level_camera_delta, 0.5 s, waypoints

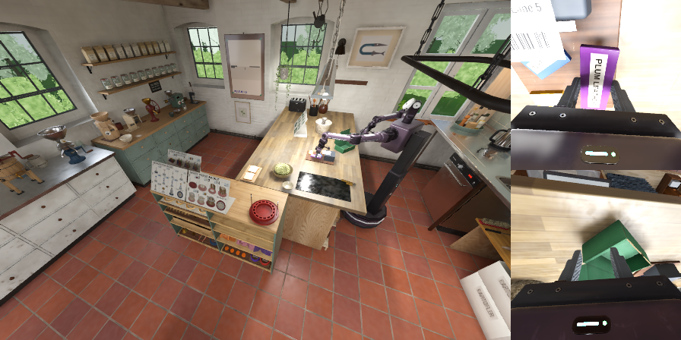R 1282 1110 1924, -50 87 -2, -12 -10 -99, 46. L 685 1163 1640, -15 99 8, -49 0 -87, 49. Base. Camera 1226, -2 64 77, 100 2 0

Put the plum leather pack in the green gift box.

L505447502501530501492
